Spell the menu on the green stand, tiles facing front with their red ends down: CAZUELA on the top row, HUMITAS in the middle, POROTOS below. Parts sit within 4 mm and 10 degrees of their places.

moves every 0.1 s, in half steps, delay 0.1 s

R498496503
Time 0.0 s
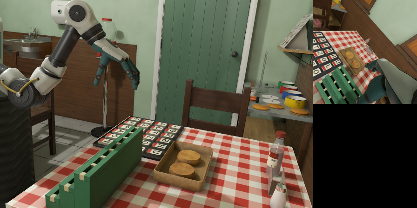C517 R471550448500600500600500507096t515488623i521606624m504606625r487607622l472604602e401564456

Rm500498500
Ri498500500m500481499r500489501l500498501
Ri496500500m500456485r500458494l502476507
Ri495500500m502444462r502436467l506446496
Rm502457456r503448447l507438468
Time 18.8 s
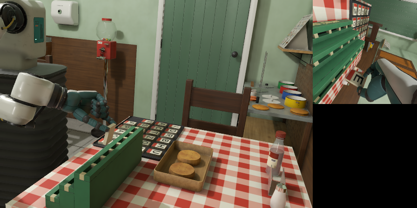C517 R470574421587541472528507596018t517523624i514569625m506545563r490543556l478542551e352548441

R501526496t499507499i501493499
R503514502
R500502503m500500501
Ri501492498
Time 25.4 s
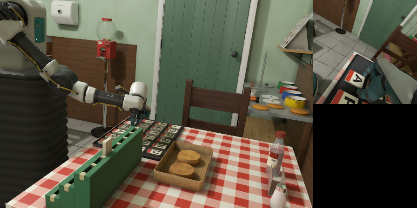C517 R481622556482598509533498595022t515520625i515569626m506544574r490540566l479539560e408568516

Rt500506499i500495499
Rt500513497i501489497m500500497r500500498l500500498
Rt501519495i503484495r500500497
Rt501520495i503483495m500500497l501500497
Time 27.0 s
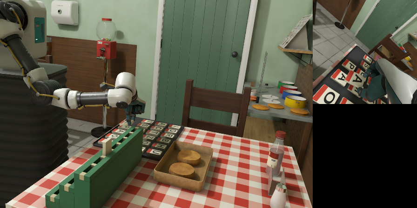C517 R478606519508599506526492596019t515522625i515568625m507545563r490542557l478541552e396575493

R479464390496496476500t501519495r499501499
R476464390494496475500t501517496i503483496
R477464389494496475500t501515497i503485496r500501499
R475464389494496475500t501513497i502486496m500500499
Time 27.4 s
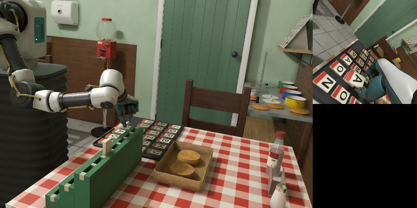C517 R475599497524597503522491597019t515522624i515568626m507545563r490543556l478542551e387573476

R475466389494498475500t501515497i502484496
R476466390492498474500t501517496i502483495
R477466389492498474500t501519495i503482494
R477466389491498475500t501516496i502484495
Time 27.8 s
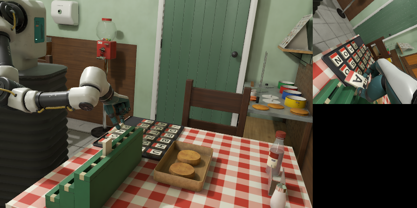C517 R471593475540591500519491598019t515522624i515567625m507545562r490543556l478542551e376567461

R477466389490500474500t502518496i503483495
R476466390490500474500t501517496i502485496
R475464392490500474500t501519496i503483495
R475462392490500474500i503482495
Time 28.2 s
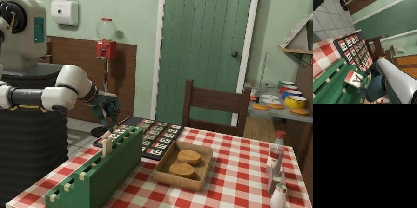C517 R467586453555583495517494598019t515522624i515567625m507545562r490543556l478542551e366558449

R477462393490502474500
R478462392490502474500t501517496i502484495
R478464392488502473500t501519496i502482495
R478466392486504472500t502516497i502484496
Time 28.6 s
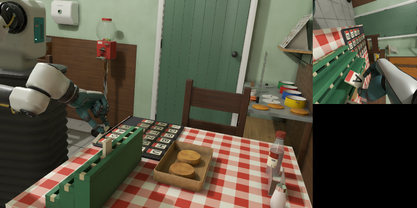C517 R464579431569572490517498598019t515522625i515567625m507545562r490543556l478542551e358548441

R482468392485506471500t502518496i503483495
R485472392485508468500t501516496i502484495
R490478401485510468500t501518496i502482495
R492488415485510471500t501519495
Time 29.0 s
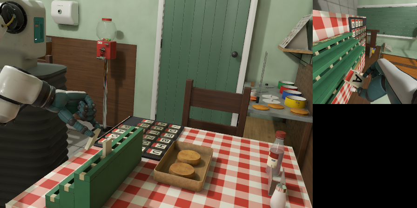C517 R461574410581555480522502598019t515522625i515567625m507545562r490543556l478542551e356544439

R497496432487510475500i503482495
R500504452489508481500t501517496i503484495
R502514471494506488500t501515497i503485496
R505524486t500510498i501490497
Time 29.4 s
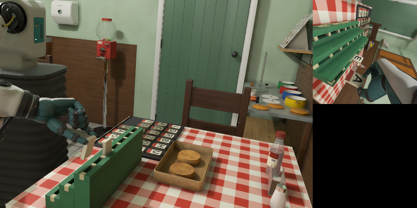C517 R462574399587542473528506596019t516522625i515568625m507545562r490543556l478542551e358546440

R505524496t500509498i501491498m500500501
R503514502
Rr500500501
hold
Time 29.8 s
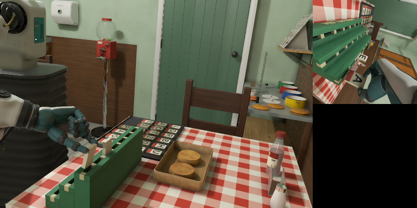C517 R463578398587541472528505596020t515522624i515568625m507545563r490543556l478542551e361548442

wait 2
R498494503498500499500
hold
R496494502
hold
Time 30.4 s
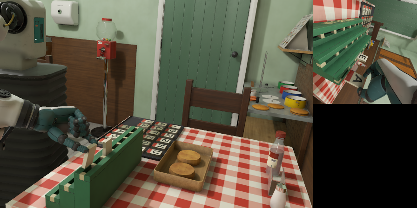C517 R463578398587541472528506596020t515522624i515568625m507545563r490543557l478542551e361548442

hold
hold
R501506506500502503500
R505512506502502504500
R511514509
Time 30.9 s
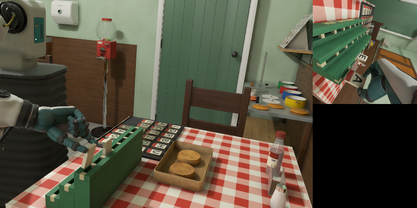C517 R463579398586541472529506596020t515522624i515568625m507545563r490543557l478542551e361549442

R514506508501500498500
R505506506503500490500
R492508504503502480500
R478518503499502469500t502511499i501490498
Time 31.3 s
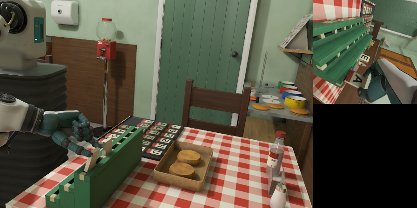C517 R465581398588539472529503596020t514522624i515568625m507545563r490543557l478542551e363551444

R474522505494502465500t503512498i501488497
R479516504494500475500t503514497i502486496r500500499
R489504504t502516496i502485496
Rt501511498i501490498m500500499
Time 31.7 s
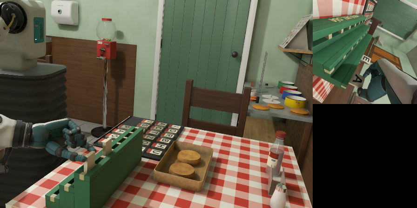C517 R461584398593522471530500595019t516522625i515567625m507545563r490543556l478542551e360556446

Rt501509498i501491498
Rm499500500
Rm500500501
Rt501507499i501493499
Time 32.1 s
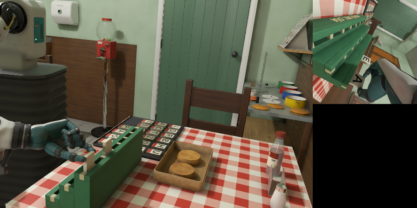C517 R461584398593522471530500595020t515521624i515568625m506545563r490543556l478542551e360556446

Rt500503500i500498500m501500500
R498494503t500499500i500501500m500500499
R494490505498502499500t500497500i500503500
R485484506t500495500i500505500
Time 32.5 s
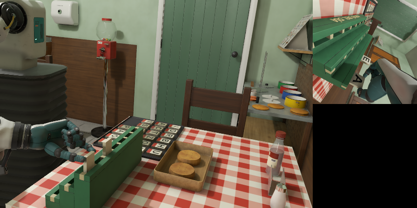C517 R461584398593522471530500595022t515520625i515569626m507545563r490543556l478542551e359556446

R474474510t500492500i500510500m500499505r500500503l500498504
R468468515500500500500t500495500i500508500m500499506r500499504l500499503
R472474526502498504500t500499500m500501507r500498507l501498506
R483482538505496509500i500501500m500500506r500499504
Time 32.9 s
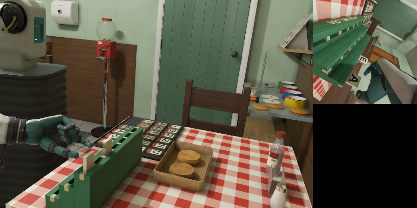C517 R456580400593522470530500595033t515514625i515578626m507544567r490542559l478540554e347550442

R499496557509494517500m500500505r500501503l500500503
R510506576512492524500m500499504r500500502l500500502
R518518595514490531500l500500502
R522522606516490535500
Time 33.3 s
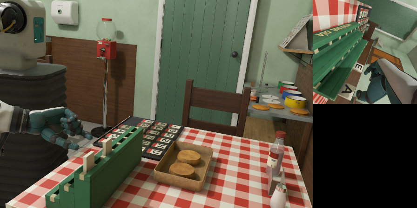C517 R456581411591535476527498596031t515515625i515579626m507544573r490542564l478540558e343546440

R521526613517490536500r500499502
R520526614515492537500
R516526616515494537500
R516524616515494537500
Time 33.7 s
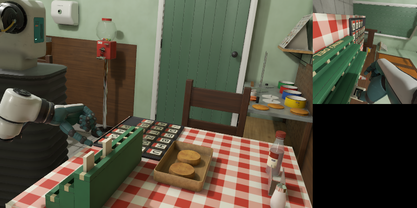C517 R460588433581557485522494597031t515515625i515579626m507544574r490540566l478539559e346551442

R513524617515496537500
R514524619515496537500
R512522618512498537500
R514522619512498537500
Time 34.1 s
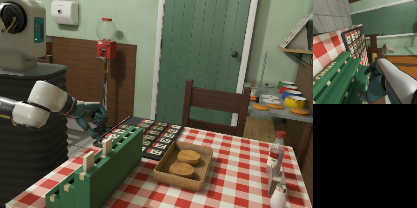C517 R462594455565576493522490597031t515515625i515579626m507544574r490540566l478539559e354560449

R515522618511500539500
R516524619511500539500
R519524619511502539500
R520524617509502537500
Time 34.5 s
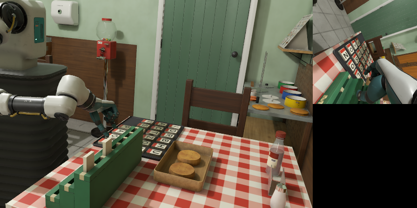C517 R464600478544590499524490597031t515515625i515579626m507544574r490540566l478539559e367571462

R520524617508502539500
R520522617506502538500
R521522620506502538500
R520524617505504536500
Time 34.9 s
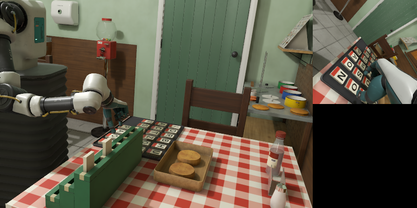C517 R468605501520598503528492596031t515515625i515579626m507544574r490540566l478539559e382578480

R518524610504504534500
R515526598504502531500
R510526579503502525500
R506528561501502518500
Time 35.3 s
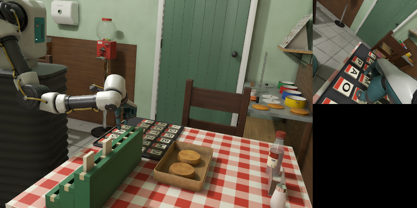C517 R470611521497600505531496595031t515515625i515579626m507544574r490540566l478539559e393578496

R501532534
R501534516500500503500
R498526503
hold
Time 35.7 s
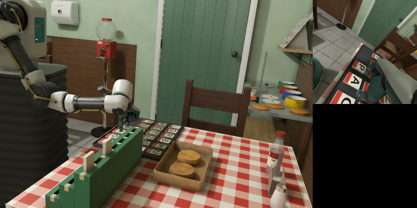C517 R471618527491599505532498595031t515515625i515579626m507544574r490540566l478539559e394578499

hold
hold
R499508502t500505500i500494500
R498520503
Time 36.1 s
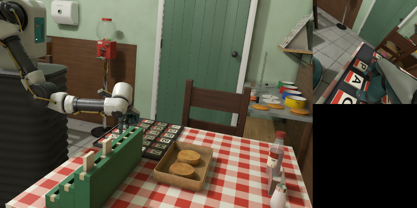C517 R471619527491599506532498595030t515516625i515578626m507544574r490540566l478539559e394578499

R498520503t500505500i500493500
Rt500505500i500493500
Ri500493500
Rt499505500i500493500
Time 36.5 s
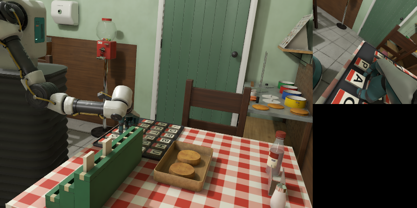C517 R471622527491599505532498595021t515520625i515569626m507544574r490540566l478539559e393578500

Rt500502499i501496499
Rt500509498i501491497m500500499r500500499
Rt501515496i502485495m500500497r500500497l501500497
Rt501520496i502483495
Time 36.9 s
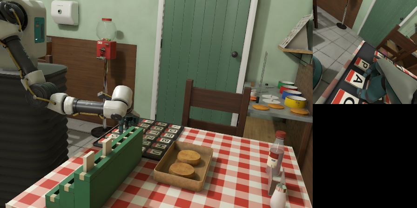C517 R471622527491599505532498595020t515520624i515567625m507544573r490540565l479539559e393578500

Rm500500497r500500497
R499490502t501518496m500500497r500500497l501500498
R498476499m500500497l500500498
R497462488499500494500t501518496i503483495m500500497r500500497l500500498
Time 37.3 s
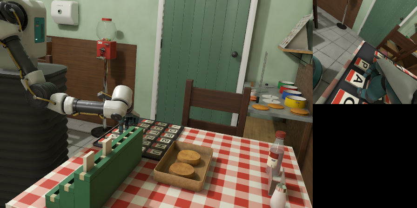C517 R471620527491599505532498595019t515522624i515567625m507544569r490540561l479539555e393578499

R495458468499500489500m500500497r500500497l500500498
R487462442498498480500
R482462415496496472500m500500497r500501498l500501498
R479462397496496466500
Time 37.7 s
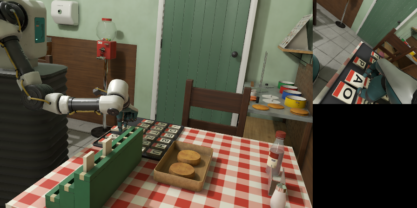C517 R469613517503600504530495595019t515522624i515567625m507544566r491540558l479540553e388579491

R476462388495496464500
R474464386494496462500m500501498r499501499l500501499
R473464385492496461500
R473464388491496463500
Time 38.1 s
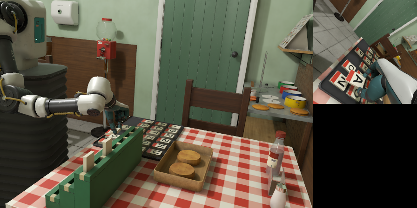C517 R466606495528596501526491596019t515522624i515567625m507545563r490541557l478541552e374577472

R474462386491496463500t502518496r500501499l500501499
R474462386489498461500
R477462386489498461500
R477462386487498462500
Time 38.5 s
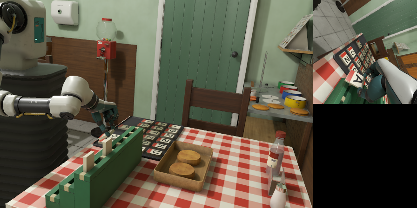C517 R462599472551586496522491597019t516522624i515567625m507545563r490542556l478542551e359567455

R482460387487500462500
R483462385487502462500
R484462384484502462500
R484466387483504464500
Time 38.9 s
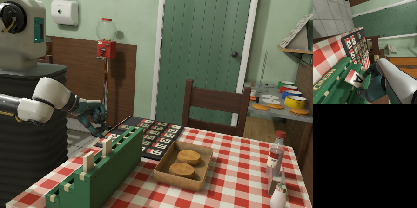C517 R460591450571570490520494598019t516522624i515567625m507545563r490542556l478542551e348553444

R486470391483506464500
R487476396483508464500
R486482398481508465500
R484488407482508468500
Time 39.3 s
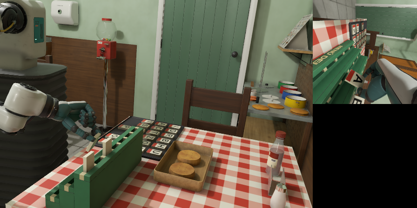C517 R458586429584550480523500597019t516522624i515567625m507545563r490542556l478542551e341544439

R483492418484508472500
R486496436486508476500
R488504453488508483500
R495514471491506488500
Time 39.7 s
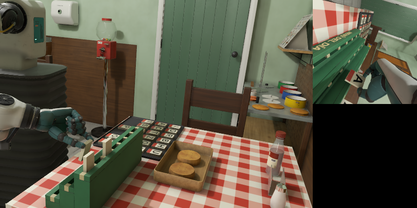C517 R455585415590534472528505596019t516522624i515567625m507545563r490542556l478542551e340544439

R500522487
R502522497
R503512502
R500502503
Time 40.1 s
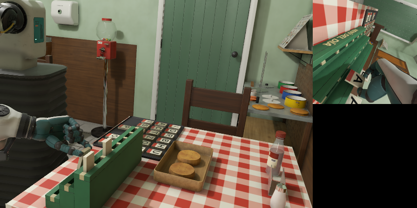C517 R456589413590532470529506595019t516522624i515567625m507545563r490542556l478542551e342550442

hold
hold
R500504503
R505512504
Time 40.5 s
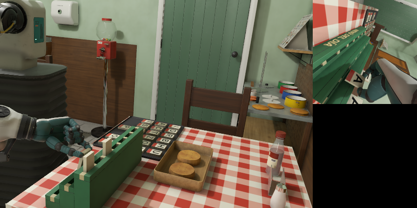C517 R456590413590532470529506595019t516522624i515567625m507545563r490542556l478542551e342551443

R511512506
R512508507501500498500
R505504506503500490500
R493510502505502481500
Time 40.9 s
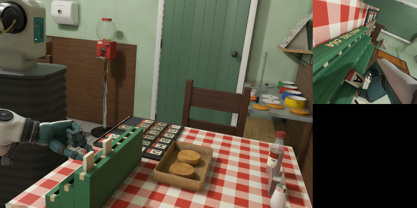C517 R458592413591530471529504595019t515522624i515567625m507545563r490542556l478542551e345555445

R480516502501502470500
R476524504494500465500
R481516505492500474500
hold
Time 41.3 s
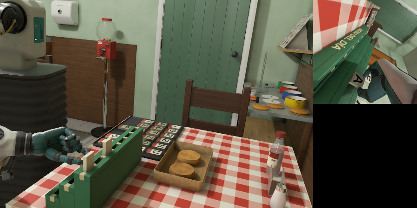C517 R454596413595511470530500595019t515522624i515567625m507545563r490542556l478542551e344562450

R499496502
hold
hold
Rt501509498i501491498
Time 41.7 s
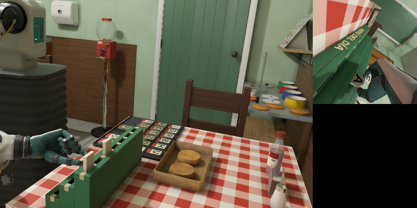C517 R454596413595510470530500595019t516522624i515567625m507545563r490542556l478542551e344562451

R498494503t499500500i500499500
R494490505t500498500i500502500
R487484507t500496500i500504500
R475476509t500492500i500511500m500499503r500499502l500499501
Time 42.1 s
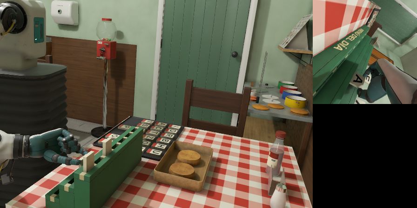C517 R453595414595511470530500595023t516519624i515569626m507545563r490542556l478542551e342561450

R470472512m500499507r500497503l501498505
R476474522502498501500t500498500i500507500m500498507r500499506l500499503
R490480535504496505500i500501500m499499507r500499504l501498506
R507486556507492511500m499500505r500500503
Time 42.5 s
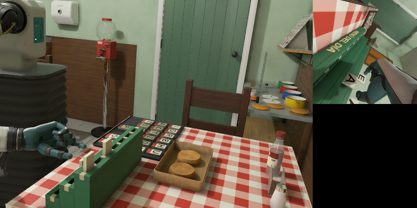C517 R449591417595512471529499596032t515514624i515579626m507543570r490540561l478540555e334553445

R521492577511488516500r500500502
R535496595512488520500m500501502r500500502l500500502
R543500604513488523500r500500502
R548502608513488525500r500500502
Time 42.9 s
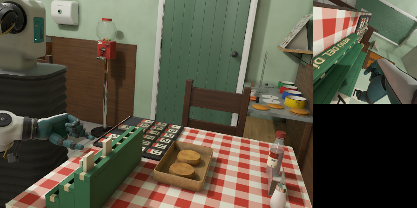C517 R455591434594526479522495597031t516515624i515578626m506544574r490540564l479539559e335554446

R549506606513488525500r500500502
R549506606512490527500
R549506606512492527500
R548506608511492529500
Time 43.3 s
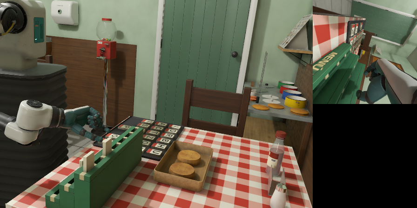C517 R464593454590542488518491598031t516515624i515578626m506544574r490540566l478539559e343564452

R550506612512492530500
R550506615511494531500
R550506618513494533500
R550506618511496534500
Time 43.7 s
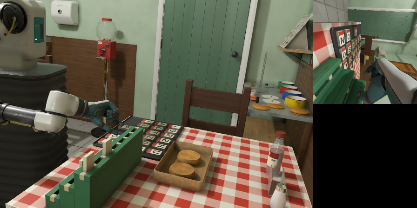C517 R473596476580559494516487598031t516515624i515578626m506544574r490540566l478539559e356573461

R550510618510496536500
R550514615507498536500
R548518614508500539500
R546520614507502541500
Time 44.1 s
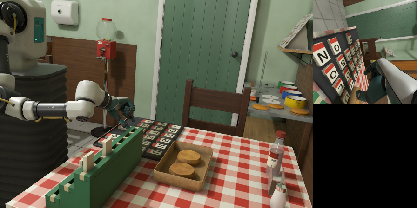C517 R482600498564577499518486597031t516515624i515578626m506544574r490540566l478539559e374579477

R544520616507502541500
R543520617505504539500
R540520618503504538500
R538520618502504540500
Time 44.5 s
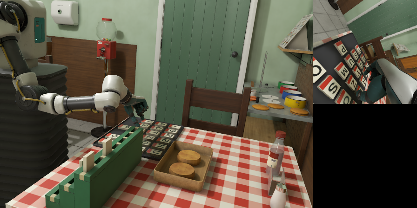C517 R490605521541591500524489596031t516515624i515578626m506544574r490540566l478539559e392578496

R536520617502504540500
R531520613502506537500
R523522601500506533500
R516524583500504526500
